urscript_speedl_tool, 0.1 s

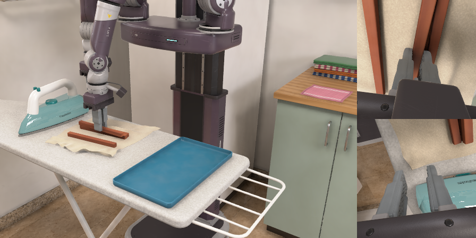R -293 443 1305, 0 100 0, -61 0 -80, 30. L -258 514 1173, -1 100 0, 52 0 85, 13. Base. Camera 1425, 0 38 92, 100 -1 0

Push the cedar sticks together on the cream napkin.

speedl(in_tool([0.000, 0.000, 0.000, 0.00, 0.00, 0.00]), a=5) # right
rq_move(174) # right
speedl(in_tool([-0.014, -0.069, -0.023, 0.03, -0.03, -0.18]), a=5) # left
rq_move(226) # left
set_base([0.000, 0.000, 0.00])
